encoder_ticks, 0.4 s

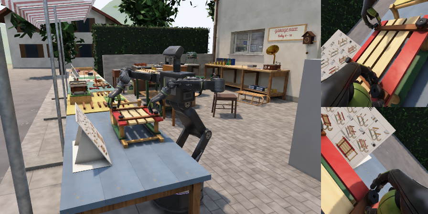R joints 102 24 -98 90 66 -71 69, 580 -54 178, 0 -1 -100, 100 4 0, 40, tips 15 20 124, 24 74 125, 6 74 125, -10 40 66, -21 39 59. L joints 120 76 -114 123 96 -54 6, 417 250 181, -1 -1 -100, -76 65 0, 40, tips 15 -19 124, 24 -74 125, 6 -74 125, -10 -40 66, -21 -39 59. Torso joints 412. Base. Camera 1257 1432 592, -58 -78 -25, -80 60 0
3206,2320,928,3072,2798,1236,2839,40,15,20,124,24,74,125,6,74,125,-10,40,66,-21,39,59,3412,2914,753,3442,3138,1438,2112,40,15,-19,124,24,-74,125,6,-74,125,-10,-40,66,-21,-39,59,412,0,0,2048

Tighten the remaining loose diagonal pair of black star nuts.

3142,2393,1008,3008,3026,1412,2216,40,15,19,124,24,74,125,6,74,125,-10,40,66,-21,39,59,3453,2857,721,3557,2837,1292,2759,39,16,-19,124,24,-74,125,6,-74,125,-10,-39,66,-21,-39,59,412,0,0,2048
